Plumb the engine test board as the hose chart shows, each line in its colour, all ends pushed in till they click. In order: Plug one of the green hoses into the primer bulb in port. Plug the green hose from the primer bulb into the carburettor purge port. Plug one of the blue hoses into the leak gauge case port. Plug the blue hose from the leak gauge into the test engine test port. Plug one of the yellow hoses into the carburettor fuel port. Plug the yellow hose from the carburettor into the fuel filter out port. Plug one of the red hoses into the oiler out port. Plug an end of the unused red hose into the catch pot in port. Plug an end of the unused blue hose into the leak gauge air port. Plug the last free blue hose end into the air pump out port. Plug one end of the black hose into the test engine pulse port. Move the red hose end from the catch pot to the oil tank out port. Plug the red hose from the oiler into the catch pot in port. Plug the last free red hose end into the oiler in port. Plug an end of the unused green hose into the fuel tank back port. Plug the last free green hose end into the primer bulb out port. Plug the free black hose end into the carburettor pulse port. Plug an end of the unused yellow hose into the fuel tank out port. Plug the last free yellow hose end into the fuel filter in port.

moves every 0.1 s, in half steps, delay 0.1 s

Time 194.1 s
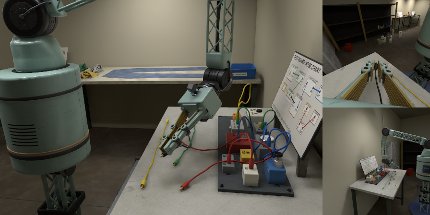C518 R501594453440549437442526577012e540433506

R531460544488530476500
R534464545488530476500
R534466547490530475500
R534468547490530475500
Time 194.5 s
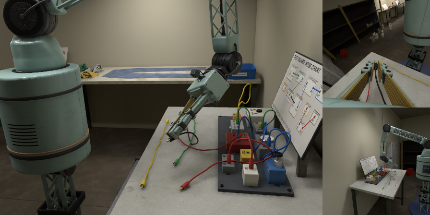C518 R508586462438556445464542583012e535422508

R534468547490530475500
R532468548490532473500
R532468548490530473500
R534466547490530473500
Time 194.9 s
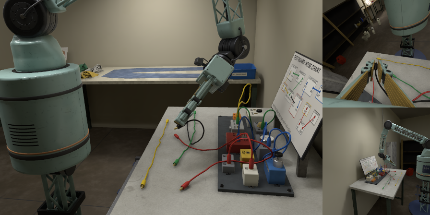C518 R514579472439563453491553584012e530412511

R536468547490530475500
R538468547490530475500
R538470547490530475500
R542472546490530473500
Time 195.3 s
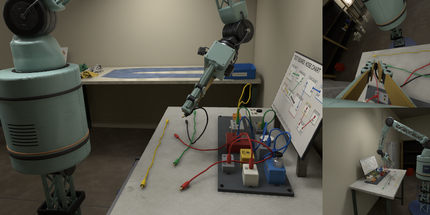C518 R522572482442571459518560578012e524403513

R543476542492530473500
R549480541492530473500
R550484537490528473500
R554486536490528473500
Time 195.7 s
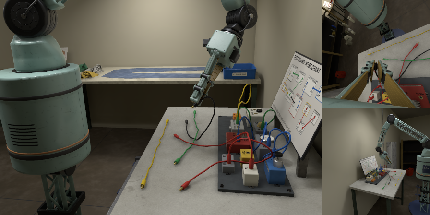C518 R531567491448578465545559567012e519396516

R556488534490528473500
R560492531490528473500
R561496529489528471500
R561496527489528471500
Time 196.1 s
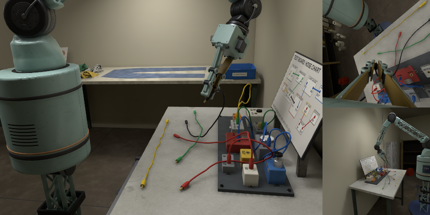C518 R543565497456584468567554550012e517394518

R559496525489528471500
R561496527491526471500
R561500527489526471500
R561506527489526471500
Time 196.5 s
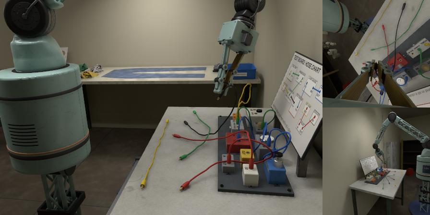C518 R556564503466589469585543531012e516393521

R559516525489526471500
R552532522489526471500
R544544519489528471500
R531556515489528469500
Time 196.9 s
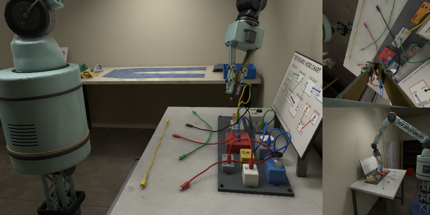C518 R567568508476591467596528509012e519397525

R520562511487526470500
R509568505487524472500
R503572504490522473500
R498574502493518479500
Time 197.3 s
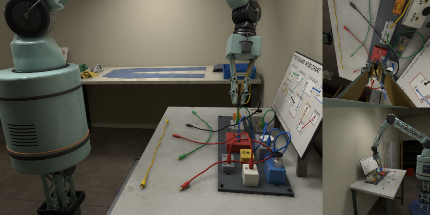C518 R571582509486591462599510488012e523404530

R496570501496512485500
R500564500
R498554498499502496500
R500542500
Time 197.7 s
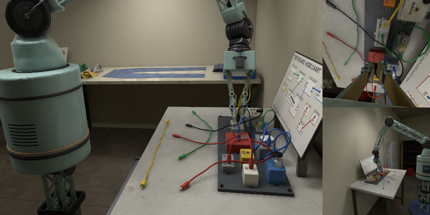C518 R571595510491591460598501480012e528414533

R498534500
R500528500
R500522500
R500520500
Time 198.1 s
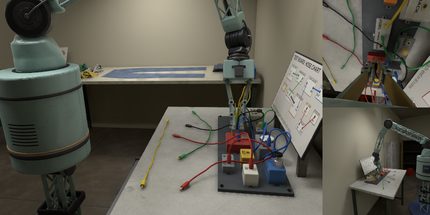C518 R571602510492591460598500480012e530418534

R500516500
R500510500
hold
hold
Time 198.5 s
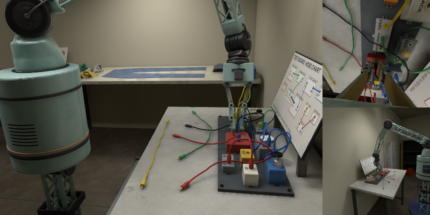C518 R571605510492591459598500480012e531420534

hold
hold
R500512500
R500520500
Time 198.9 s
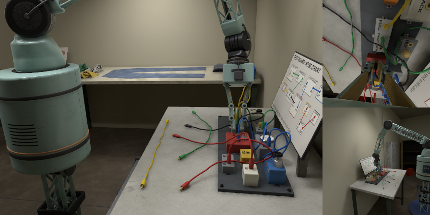C518 R571605510492591459598500480012e531420534

R500520500
hold
hold
hold
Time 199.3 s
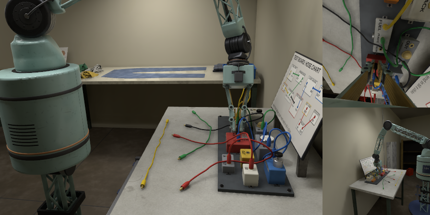C518 R571606510492591459598500480012e532422535

hold
R500504500
R500500500502500500511
R500498500
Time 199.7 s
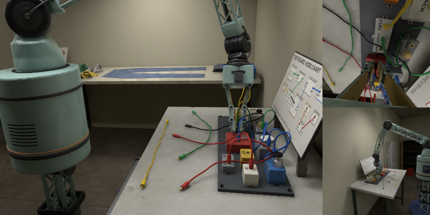C518 R571606510492591459598500480014e532421534

hold
hold
hold
R500492502
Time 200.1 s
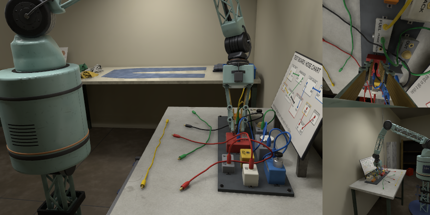C518 R571606510492591460598500480023e532421534

R501480508
R505460517
R506442525
R507420531
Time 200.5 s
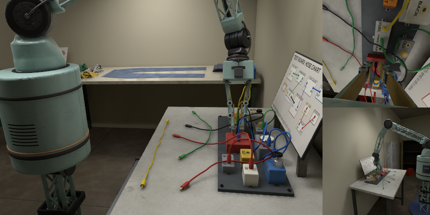C518 R572599513492591460598499480023e528415535

R505404532500498502500
R504396524503492506500
R502398514504484510500
R502418500506474515500
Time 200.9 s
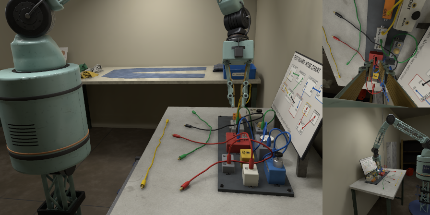C518 R573578518493592461599502486023e519400536

R498438490509468517500
R499456478509466519500
R495464470511464517503
R494472464512464514500
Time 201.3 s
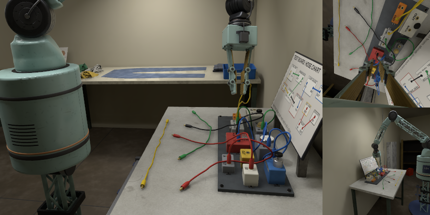C518 R572567515492593465599513512024e513391530

R493478459512466514503
R495484456512466512500
R493490455514464510500
R490494453514464510500
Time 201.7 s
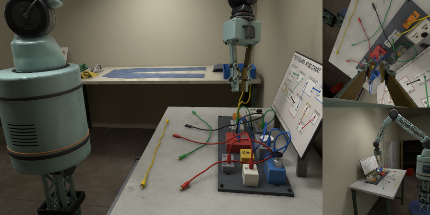C518 R571564506492596472591518538027e511386520

R492496453515464508500
R495500454515464508503
R491500455515464506503
R493500455515464504500
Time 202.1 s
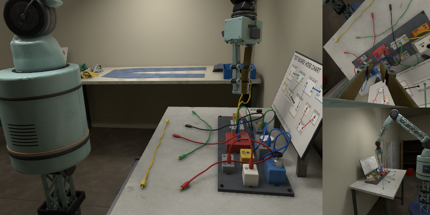C518 R569564496494598480576517562030e509383509

R493502455516464501500
R492502453516464501500
R492500453516464499500
R493502455516464499500
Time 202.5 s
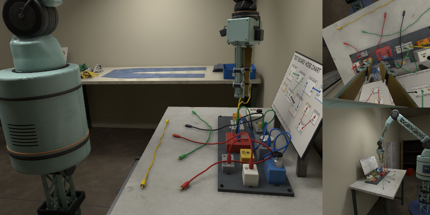C518 R568564487497599490557510581030e507380498

R491502455516464497500
R493502457514464496500
R493502457514464496500
R491500459514466496500
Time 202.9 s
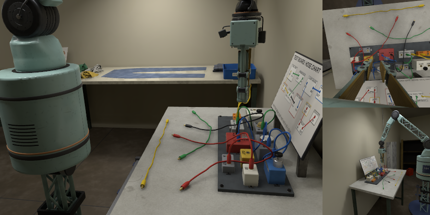C518 R566564478500600500534500594030e504379486

R493502459513466494500
R493502459513466492500
R493502459513466492500
R493504457513466492500
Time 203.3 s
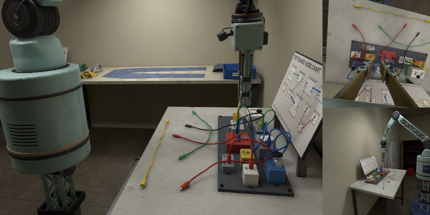C518 R565565469504599510510490599030e502379475

R493504457513466490500
R493502457512464488500
R493502455510464488500
R493502455510464488500
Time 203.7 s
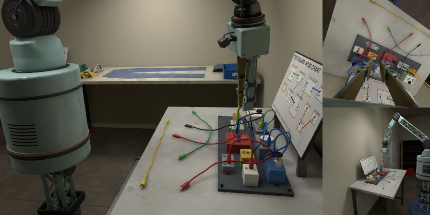C518 R563565460508598519484482597030e500381464

R491504455510464486500
R493504455508464485500
R491504455508464485500
R493504455507464483500
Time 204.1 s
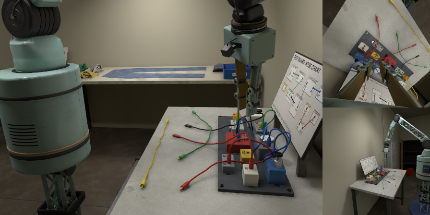C518 R561566451511595528457480588030e498383453

R492508453505464483500
R493512455503464483500
R491516459503464481500
R493520459503466481500
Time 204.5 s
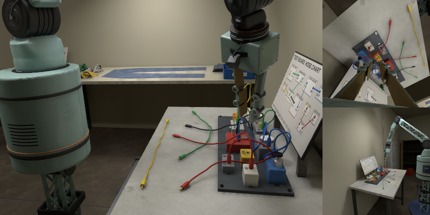C518 R560568442515593534433484573030e497387442

R492524461501466482500
R494532462499466480500
R494536464497468480500
R493544467497472484500
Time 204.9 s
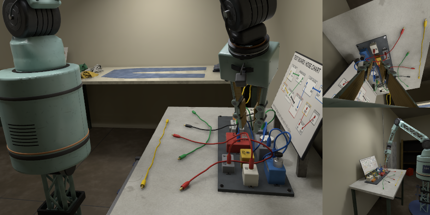C518 R558574434518591538416494554030e497394432

R495552470498478488500
R497558478499488492500
R497554482497496496500
R498540488
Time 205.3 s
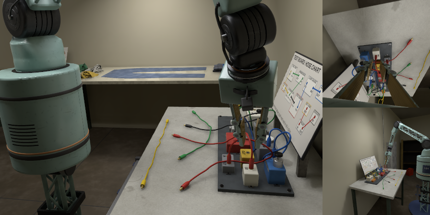C518 R557585429519590540410499544030e500403424

R499526492
R499514496
hold
hold
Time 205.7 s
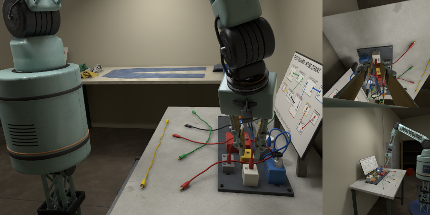C518 R558589427519590540410499544030e501406423

hold
R500506502500500498493
R503514506
R506526511500500500500
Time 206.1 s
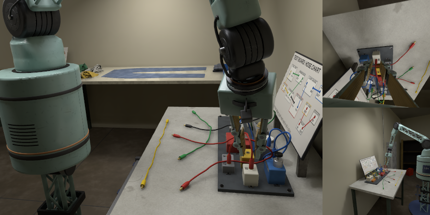C518 R558590428520590539410500545026e501407423

R508534515
R507538517
R504534515
R506528511
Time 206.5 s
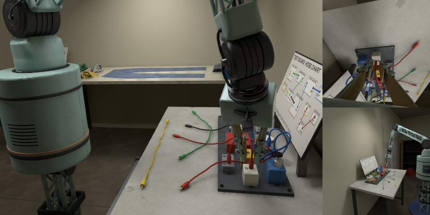C518 R559597431519590540410500544023e506412423

R506526511
R506524511
R506522511
R504518510
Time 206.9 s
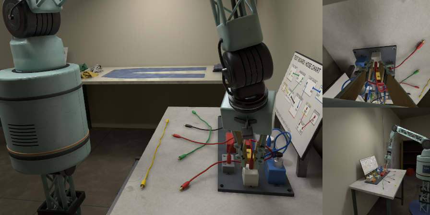C518 R560602433519590539410500544023e509416424

R503516506
R501510504
hold
hold
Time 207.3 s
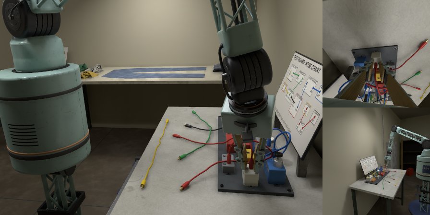C518 R561605435519590539410500544023e510418424

R500498498498500500477
hold
R500500500500500500500
hold
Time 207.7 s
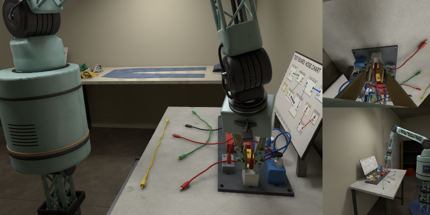C518 R561605434519590539410500544013e510418424

hold
hold
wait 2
R500494500
R500486500
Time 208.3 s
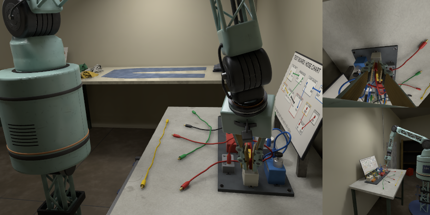C518 R561605434519590539410500545012e510418424

R500478500
R500470500
R500472500
R500480500
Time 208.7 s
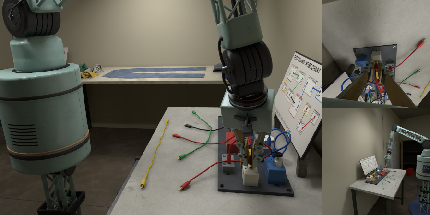C518 R561600434520590538410500545012e508414425

hold
hold
hold
R500500500
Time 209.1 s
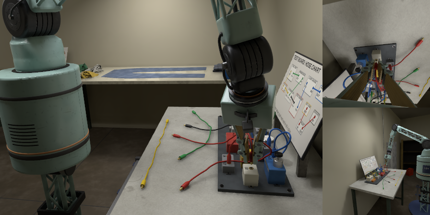C518 R561599434519590539410500544012e508413426

hold
R500494500
R500486500
R500470500
R500450502
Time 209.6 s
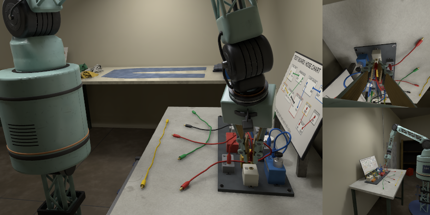C518 R561597434520590539410500545012e506410426

R502426510500502500500
R503408522
R507406541500504502500
R512412563500504502500
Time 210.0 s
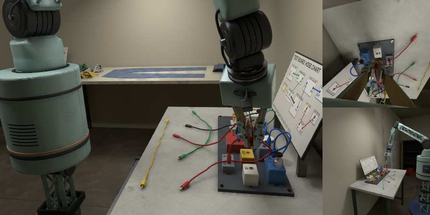C518 R561581437521590538411501546012e500396434

R516436585500504502500
R520468598500504502500
R518518586502504502500
R513570557502504502500
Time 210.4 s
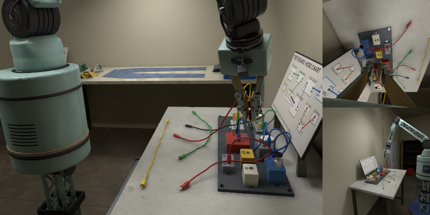C518 R564570455521591535413501550012e501388449

R504596526504504499500
R501596508504504497500
R498580500
R500566498
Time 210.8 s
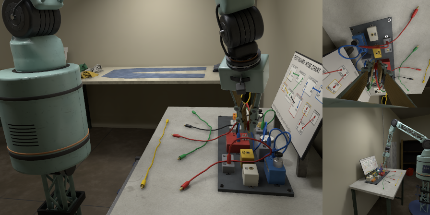C518 R566588460521591537414499551012e511402446

R500554498
R500542498
R500532498
R500526498
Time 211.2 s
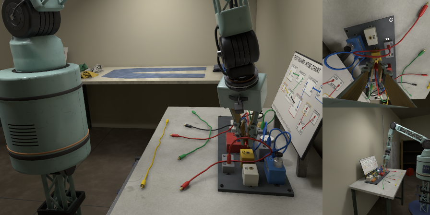C518 R566598460522590537414500552012e516410444

R500522500
R500518500
R500514500
R500508500
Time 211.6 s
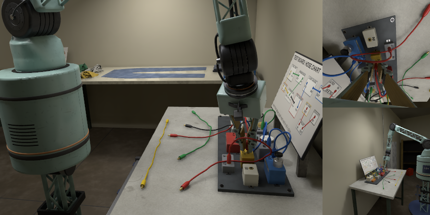C518 R565602460522590536414500552012e517413443

hold
hold
R500512500
R500520500
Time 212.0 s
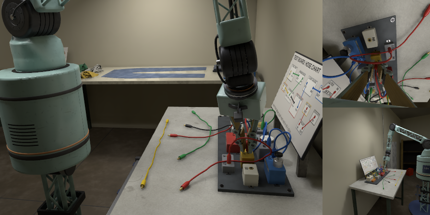C518 R565603460522590536414500552012e517413443

R500520500
hold
hold
hold
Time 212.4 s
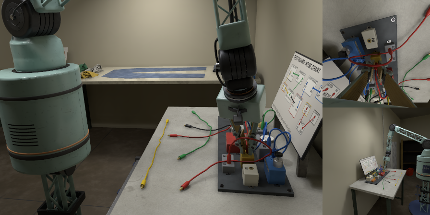C518 R566605460523590537414500552012e518415442

R500504500
R500500500498500500510
hold
hold
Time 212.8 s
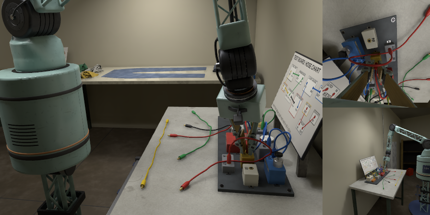C518 R565605460523590537414500552020e518414442

hold
R500498500
R497490496
R495480493
